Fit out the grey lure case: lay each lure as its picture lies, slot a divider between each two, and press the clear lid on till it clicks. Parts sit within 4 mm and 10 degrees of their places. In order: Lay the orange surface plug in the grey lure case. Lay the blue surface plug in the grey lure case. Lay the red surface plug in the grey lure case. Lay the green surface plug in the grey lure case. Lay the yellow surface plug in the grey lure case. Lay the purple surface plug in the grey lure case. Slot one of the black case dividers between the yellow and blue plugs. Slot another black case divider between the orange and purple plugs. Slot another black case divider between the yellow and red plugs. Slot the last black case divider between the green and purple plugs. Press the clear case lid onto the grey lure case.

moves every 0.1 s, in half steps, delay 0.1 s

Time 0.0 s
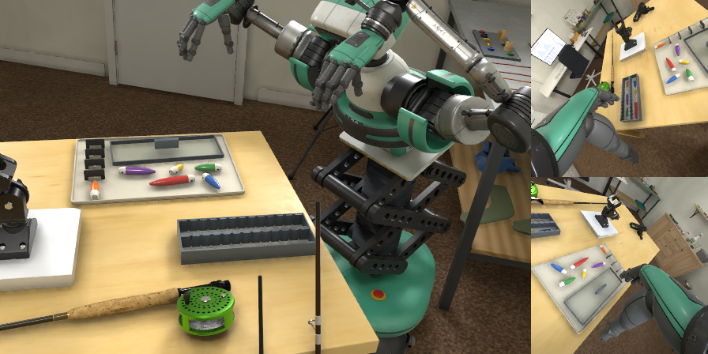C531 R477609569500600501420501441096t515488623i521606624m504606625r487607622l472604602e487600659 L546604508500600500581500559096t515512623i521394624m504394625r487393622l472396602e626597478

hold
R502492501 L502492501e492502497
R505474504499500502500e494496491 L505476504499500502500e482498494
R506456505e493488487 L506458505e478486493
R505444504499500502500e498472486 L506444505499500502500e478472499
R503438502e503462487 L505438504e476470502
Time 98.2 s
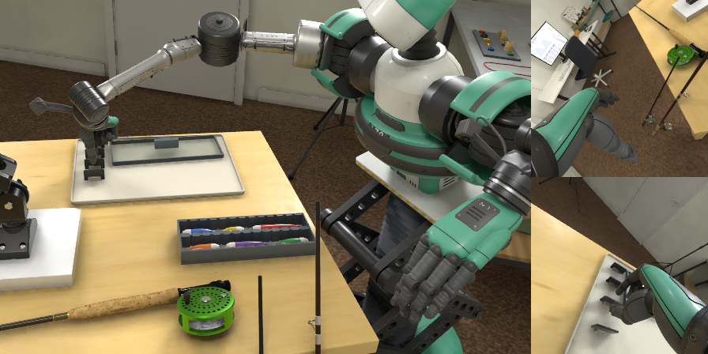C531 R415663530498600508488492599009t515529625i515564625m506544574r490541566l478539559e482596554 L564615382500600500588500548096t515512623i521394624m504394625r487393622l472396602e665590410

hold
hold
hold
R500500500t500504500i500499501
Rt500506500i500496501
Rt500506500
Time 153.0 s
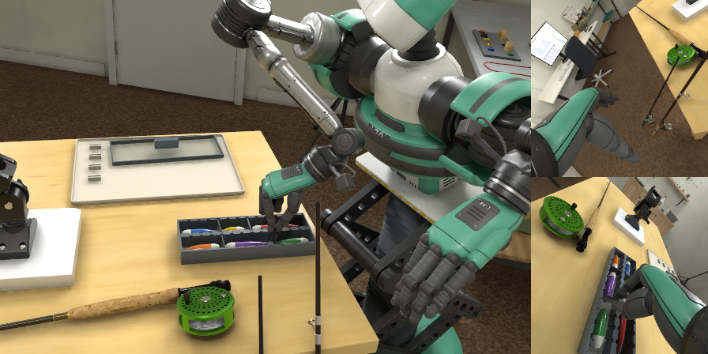C531 R518658467492600502400492494000t515538625i517551625m506544564r490542557l478541552e495573521 L564615382500600500588500548096t515512623i521394624m504394625r487393622l472396602e665590410

hold
hold
R500500500
R500492500
R500486500
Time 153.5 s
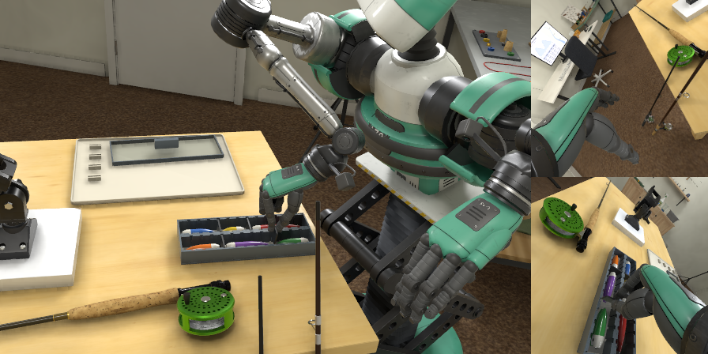C531 R518658467492600501400492494000t515538625i517551625m506544564r490543557l478541552e494572521 L564615382500600500588500548096t515512623i521394624m504394625r487393622l472396602e665590410

R500484500
R500488502
hold
hold
hold
R500500500502502500500
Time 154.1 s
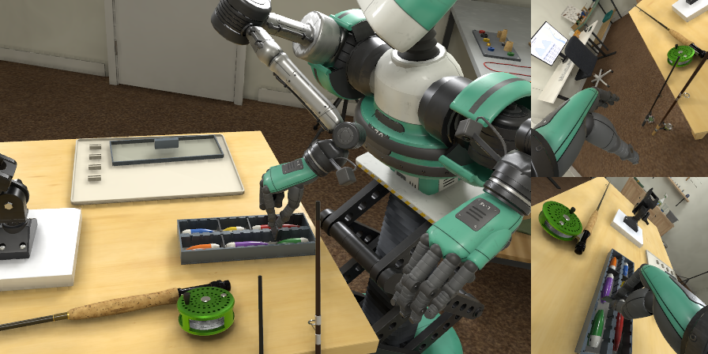C531 R518655467492600502400492494000t515538625i517551625m506544564r490543557l478541552e494571522 L564615382500600500588500548096t515512623i521394624m504394625r487393622l472396602e665590410

R500500498508502500500
R502500496516504503500
R500500496520504505500
R500500496520504505500
R500502498518504505500
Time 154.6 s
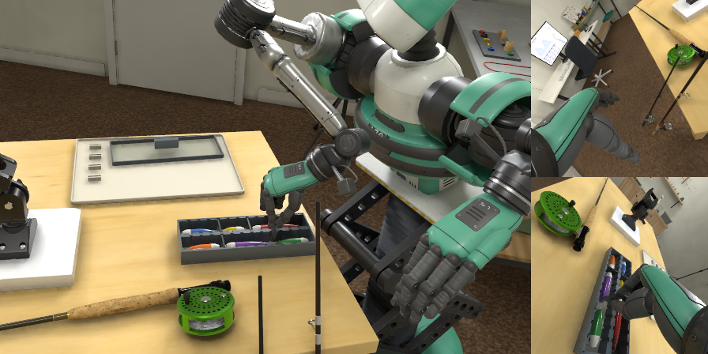C531 R518655467489598515401490496000t515538625i517551625m506544564r490543557l478541552e497572517 L564615382500600500588500548096t515512623i521394624m504394625r487393622l472396602e665590410

R502504500
R500508500
hold
R500502500502500500500
hold
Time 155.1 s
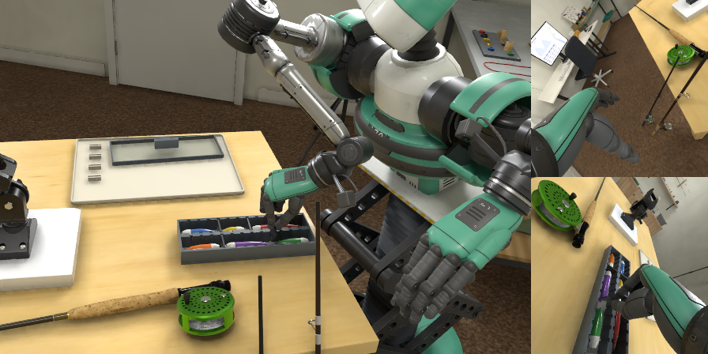C531 R518657467488597519401489497000t515538625i517551625m506544564r490543557l478541552e498573514 L564615382500600500588500548096t515512623i521394624m504394625r487393622l472396602e665590410

R502500500500500500500
hold
hold
R498502502498500498500
R498504502
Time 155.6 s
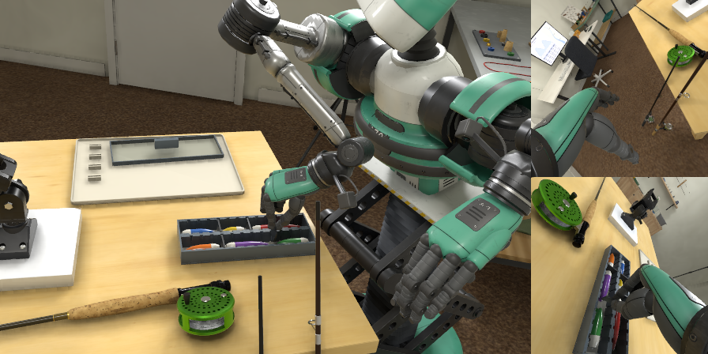C531 R518657467488597519401489497000t515538625i517551625m506544564r490543557l478541552e499573514 L564615382500600500588500548096t515512623i521394624m504394625r487393622l472396602e665590410

R500506502
R500508500
R500506498
R500504498
R500502498
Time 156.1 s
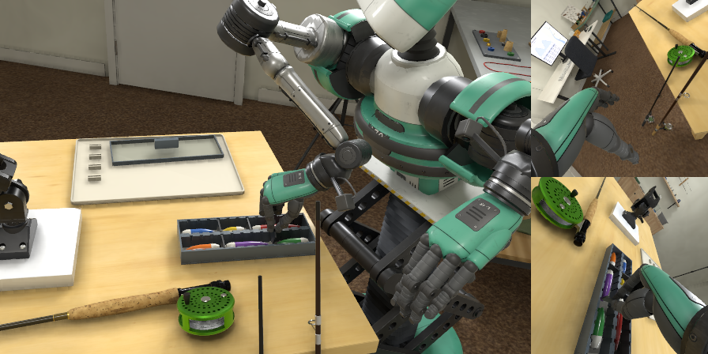C531 R518659467489598519401490497000t515538625i517551625m506544564r490543557l478541552e498574514 L564615382500600500588500548096t515512623i521394624m504394625r487393622l472396602e665590410

R502502498
R502502500496500498500
R500502500494500498500
R498504502490500498500
R500506504490500498500
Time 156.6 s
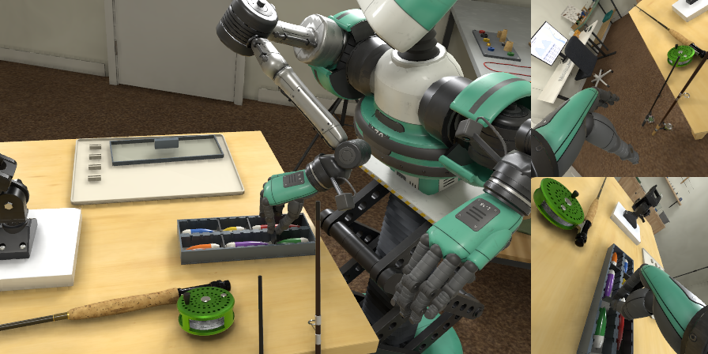C531 R518659466490598515400491497000t515538625i517551625m506544564r490543557l478541552e497574515 L564615382500600500588500548096t515512623i521394624m504394625r487393622l472396602e665590410

R500506506492500498500
R500506506494500500500
hold
hold
hold
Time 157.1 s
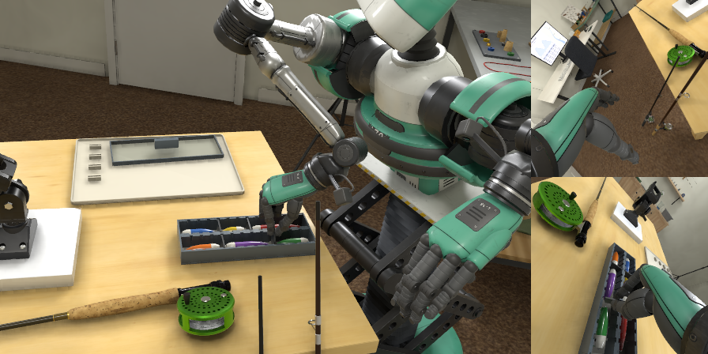C531 R518660467491599510400491498000t515538625i517551625m506544564r490543557l478541552e496574517 L564615382500600500588500548096t515512623i521394624m504394625r487393622l472396602e665590410

R500494500
R500486500
R500482500
R500484500
R500490500
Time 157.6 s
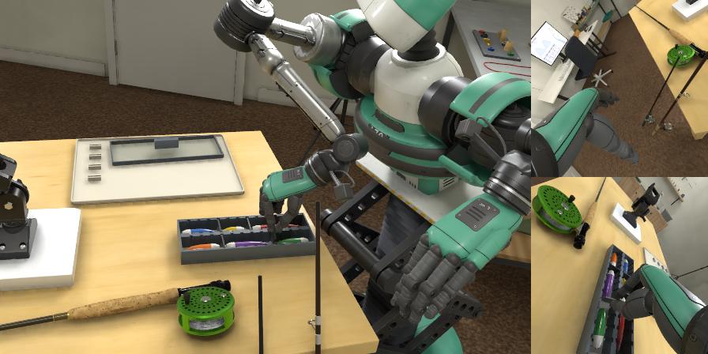C531 R518658467491599510400491498000t515538625i517551625m506544564r490543557l478541552e496573518 L564615382500600500588500548096t515512623i521394624m504394625r487393622l472396602e665590410

hold
hold
hold
R500498502496500500500
R500498502490498498500
R500498504482496495500
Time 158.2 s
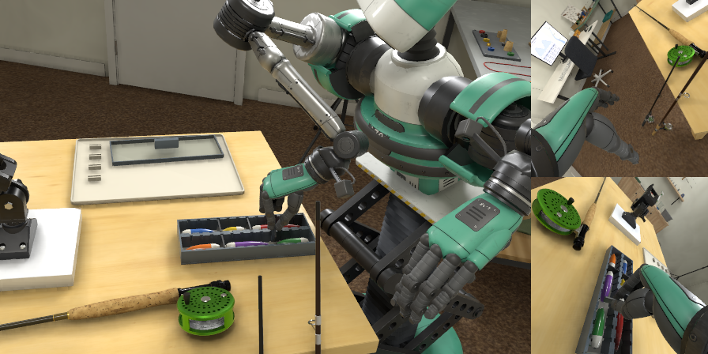C531 R518657467491599509400491498000t515538625i517551625m506544564r490543557l478541552e496573518 L564615382500600500588500548096t515512623i521394624m504394625r487393622l472396602e665590410

R500500504476496493500
R498500506472494493500
R498500506468494493500
R498500506468494493500
R500500506470494493500
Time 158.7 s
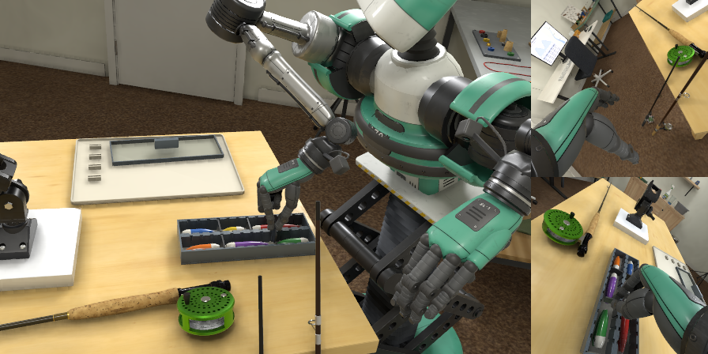C531 R518657467498599485400497495000t515538625i517551625m506544564r490543557l478541552e491572528 L564615382500600500588500548096t515512623i521394624m504394625r487393622l472396602e665590410

R500498504476494493500
R500496502484496495500
R500492502492498498500
R500490500
R500490500
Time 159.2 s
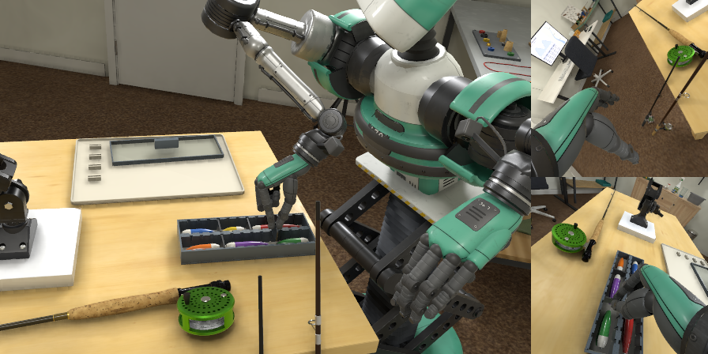C531 R518656467503595470400501491000t515538625i517551625m506544564r490543557l478541552e488573538 L564615382500600500588500548096t515512623i521394624m504394625r487393622l472396602e665590410

R500496500
hold
hold
R500502500502500500500
R502504498504500502500
R502506498
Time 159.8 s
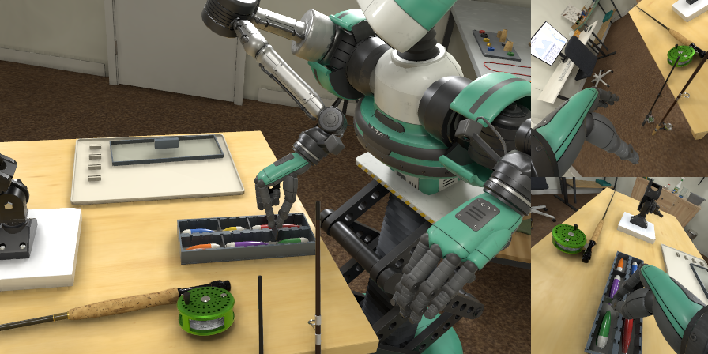C531 R518656467503596471400500491000t515538625i517551625m506544564r490543557l478541552e488573537 L564615382500600500588500548096t515512623i521394624m504394625r487393622l472396602e665590410

R502506498504500502500
R500506500
R500506500
R500506500
R500506500
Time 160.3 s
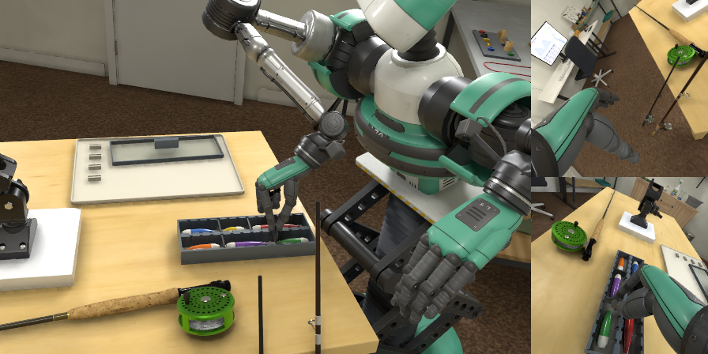C531 R518657467502596473400499491000t515538625i517551626m506544564r490543557l478541552e488573535 L564615382500600500588500548096t515512623i521394624m504394625r487393622l472396602e665590410

R502504498
R502502498
R500502498496500500500e504496496
R500502500494500500500e502498500
R500504502490500500500
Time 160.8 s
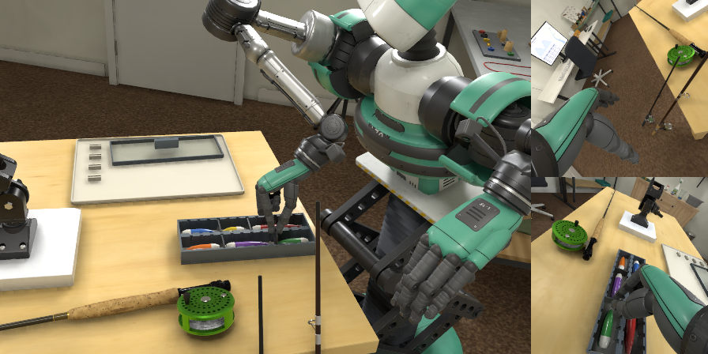C531 R518658466502596471400499491000t515538625i517551626m506544564r490543557l478541552e489573534 L564615382500600500588500548096t515512623i521394624m504394625r487393622l472396602e665590410

R500506506490500498500
R498506504490500498500
R500506504
hold
hold
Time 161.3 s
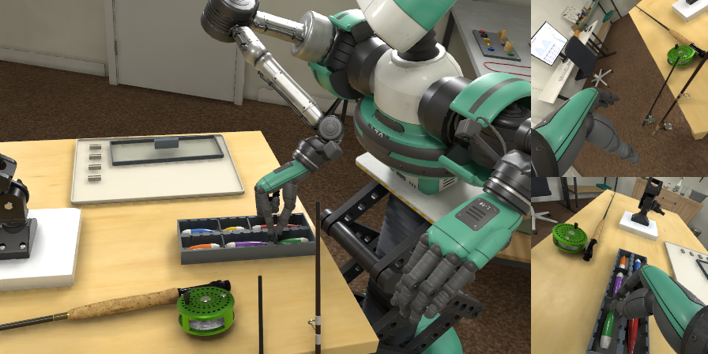C531 R518660467503594465400500491000t515538625i517551626m506544564r490543557l478541552e488575536 L564615382500600500588500548096t515512623i521394624m504394625r487393622l472396602e665590410

hold
R500502500
R500506500
R500510500
R500512500498500500500
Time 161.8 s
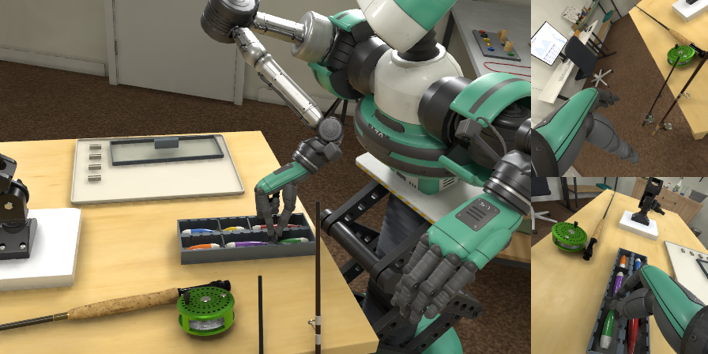C531 R518661467503594465400500491000t515538625i517551626m506544564r490543557l478541552e487576536 L564615382500600500588500548096t515512623i521394624m504394625r487393622l472396602e665590410

R500512500
R500512500
R500510500
hold
hold
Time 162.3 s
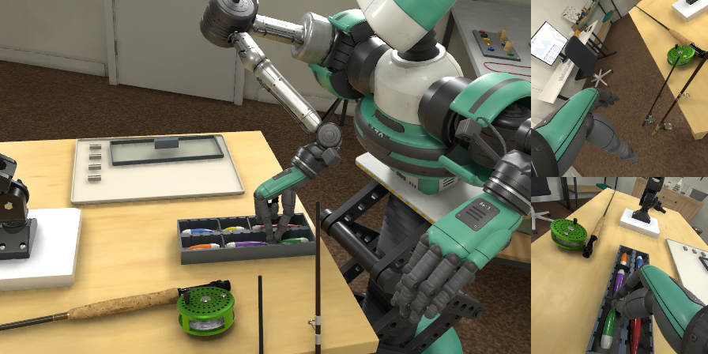C531 R518664467503593465400500491000t515538625i517552626m506544564r490543557l478541552e487578535 L564615382500600500588500548096t515512623i521394624m504394625r487393622l472396602e665590410

hold
Rt501505498i501498499
Rt499500500i500501500
Rt500499500
Rt500499500i499502501
Rt500499500i499504501
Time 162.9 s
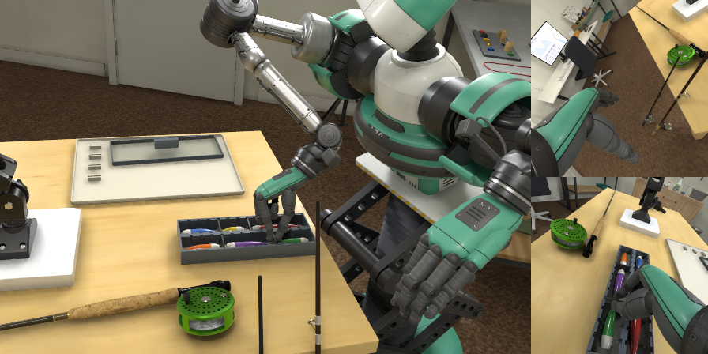C531 R518664467503593465400500491000t514536625i517551626m506544564r490543557l478541552e487578535 L564615382500600500588500548096t515512623i521394624m504394625r487393622l472396602e665590410

Rt500498500i499505501
Rt501493500i499510500m500499504r500500502l500499502
Rt501495499i499508499m500500506l500499504
Rt500498499i499505499m500499506r500497504l500499503
Rt500501500m500501504r500498504l501498503
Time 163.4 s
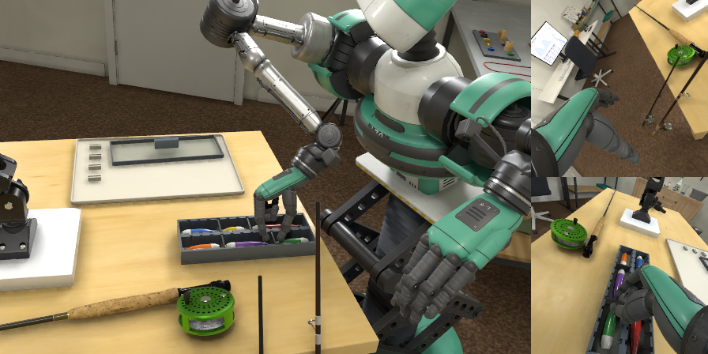C531 R518664467503593465400500491006t515531624i516561626m507544569r490542559l478540554e487578535 L564615382500600500588500548096t515512623i521394624m504394625r487393622l472396602e665590410

Rm500500502r500499503l501499503
Rm500500502r500500502
R500492500r500500502
R500478500m500500502r500500502l500500502
R500466500r500500502
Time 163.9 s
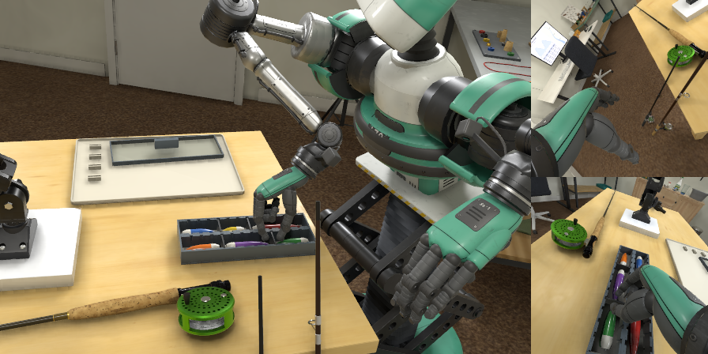C531 R518662467503593465400500491005t515532625i515561625m507544573r490540564l479539558e487577536 L564615382500600500588500548096t515512623i521394624m504394625r487393622l472396602e665590410

R502462502r500500502
R500470500
R500486500
R500496500
hold
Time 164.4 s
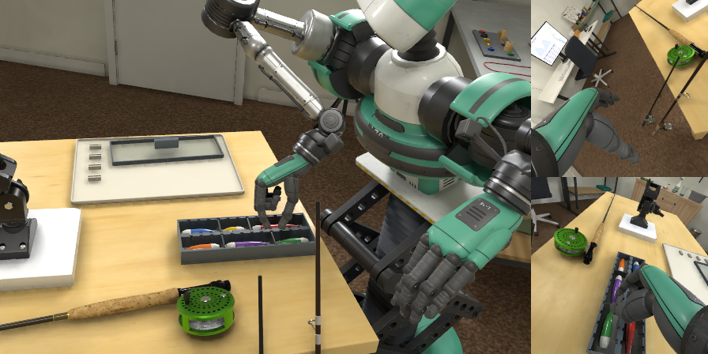C531 R518656467503593465400500491006t515532625i515561625m507544574r490540566l478539559e488573538 L564615382500600500588500548096t515512623i521394624m504394625r487393622l472396602e665590410

hold
Rt500499500i500502500m500500501
Rt500490501i500513502m499500512
Rt500474502i503528502m498510532
Rt500463500i505536500m497542548
Rt500465497i504531497m498557539
Ri506519497m502551519
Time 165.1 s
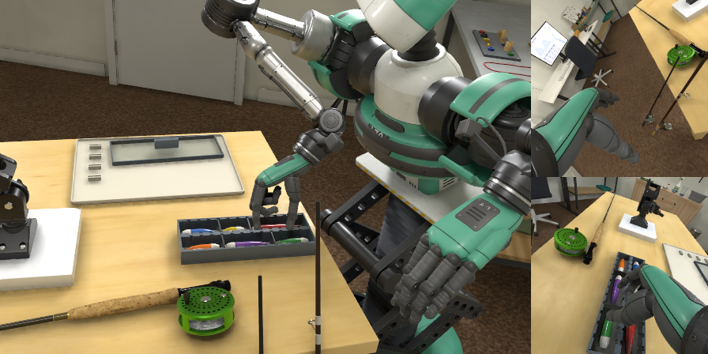C531 R518656467503593465400500491061t515503627i519593627m504565617r490540566l478539559e488573538 L564615382500600500588500548096t515512623i521394624m504394625r487393622l472396602e665590410

Rm503529502
hold
hold
R492494506502504500500t500505501i501494501m500493500
R480490513504510500500t500511501i500489500m500488500
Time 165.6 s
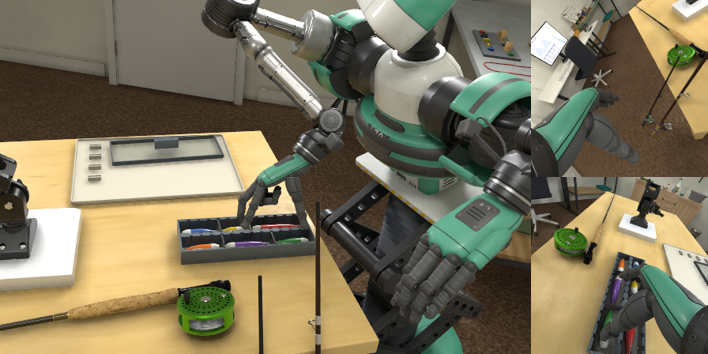C531 R518656467503594465400500491096t515488623i523604625m507606625r490540566l478539559e488573539 L564615382500600500588500548096t515512623i521394624m504394625r487393622l472396602e665590410

R459480527504520500500t500513501i500490500m500488500
R445476540506528500500t500513500i500494498m500488500
R432474554508532498500t500512500i500493499m500488500
R428478564510536498500t500513500i500488500m500488500e502484568
R428488574510536498500t500513500i500487500m500488500e504490572
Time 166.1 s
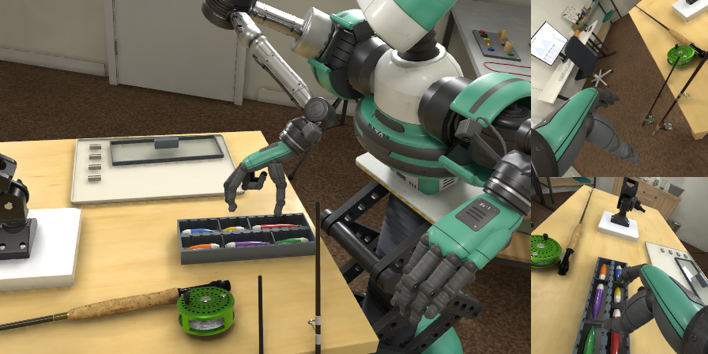C531 R507652475497595469400500510070t515505624i523591625m506589625r490540566l478539559e487571549 L564615382500600500588500548096t515512623i521394624m504394625r487393622l472396602e665590410

R429494580510536498500t500512500i500488500m500488500e506500572
R433500586510536496500t500501500i500497500m500499500e508508576
R437498590510536496500t501510499i500494500m500495499r500500499l501501499e512510578
R443498594510534496500t500499500i500498500m500498500r500500501l501500500e517510579
R447498596510534496500t500503500i500495500m500495500r500500501e522512579
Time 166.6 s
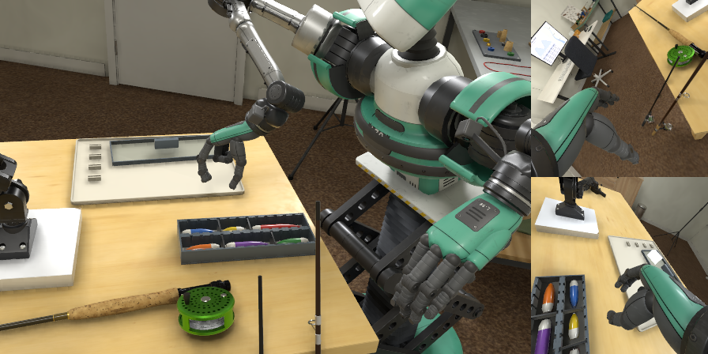C531 R487650498491598480410501543040t515520624i523575625m506576625r490540565l479539559e489572573 L564615382500600500588500548096t515512623i521394624m504394625r487393622l472396602e665590410

R451500598508536496500t500510498i500494499m500495499r500500499e526516577
R451500598508536496500t502528492i499486497m499488496r500500497l500500498e528526577
R451500598508536494500t500501500i500499500m500499500r500500499l500501500e532524575
R449500596508536494500t499491502i500504501m500503502r500500501l500500501e532530567
R443498594508536494500t499484504e528544557
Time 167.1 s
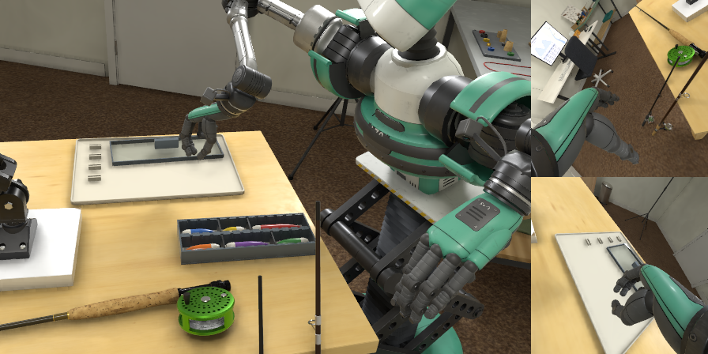C531 R473650524491599490428501569018t516534622i523567624m506567624r490540565l479539559e497578593 L564615382500600500588500548096t515512623i521394624m504394625r487393622l472396602e665590410

R439500590508536492500
R437506590506538492500m500501500
R437512588506538492500
R437516582506534492500
R444516572504530494500
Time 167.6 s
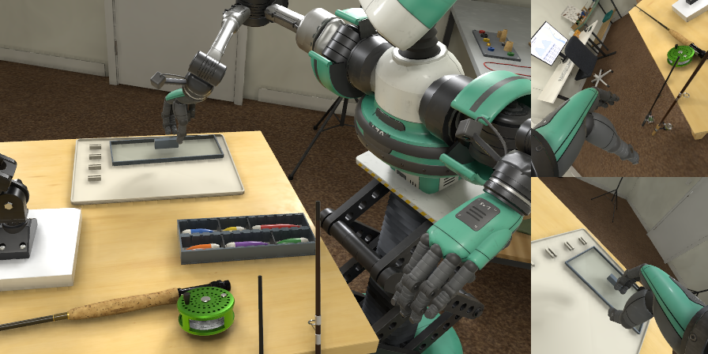C531 R457651547497600498454501589035t515522624i523572625m506572625r490540566l479539560e502586602 L564615382500600500588500548096t515512623i521394624m504394625r487393622l472396602e665590410

R458514555504524496500
R475508535502516498500
R487504516
hold
hold
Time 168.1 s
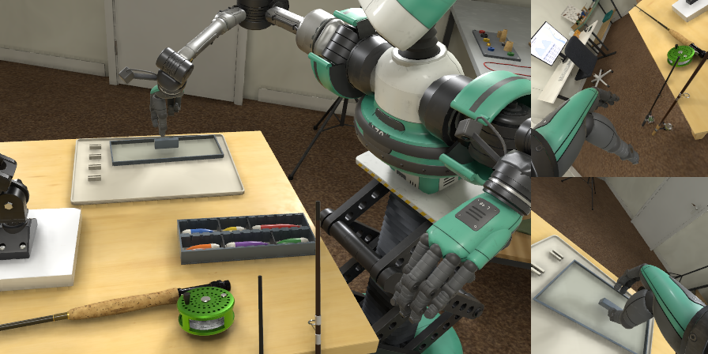C531 R449654557500600500468500595035t515522624i523572625m506572625r490540566l479539560e502587603 L564615382500600500588500548096t515512623i521394624m504394625r487393622l472396602e665590410

hold
hold
R510506502500500498500
R518514503
R520530503
R516538503e500518500
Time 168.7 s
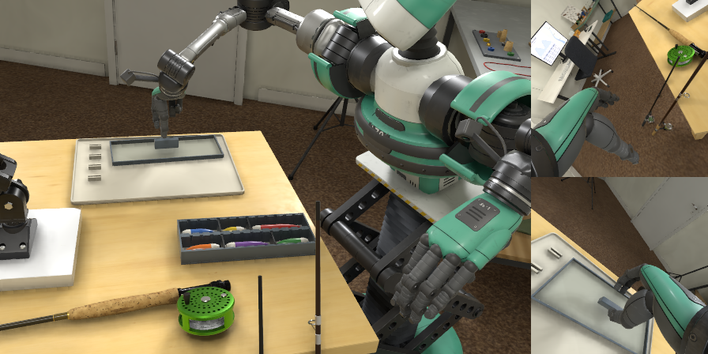C531 R451656557501600500468500595035t515522624i523572625m506572625r490540566l479539560e502588603 L564615382500600500588500548096t515512623i521394624m504394625r487393622l472396602e665590410

R508538502500500498500e498518500
R502532502e498514500
R500516500e496504496
Re500502500
hold
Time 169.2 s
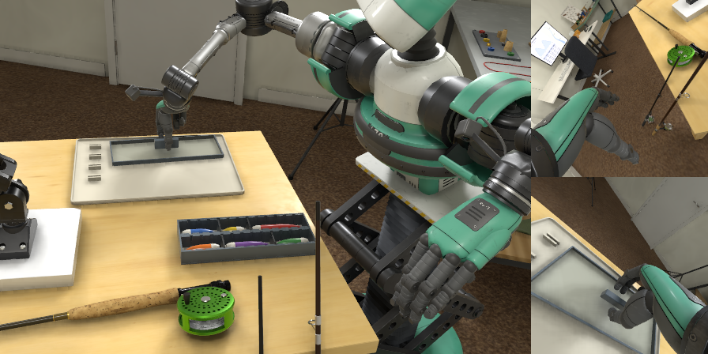C531 R453664558501600500468500595035t515522624i523572625m506572625r490540566l479539560e502591603 L564615382500600500588500548096t515512623i521394624m504394625r487393622l472396602e665590410

hold
Rt500503500i500498500m500497500
R500500500t500505500i500496500m500495500
Rm500495500
Rt500504500i500496500m500495500
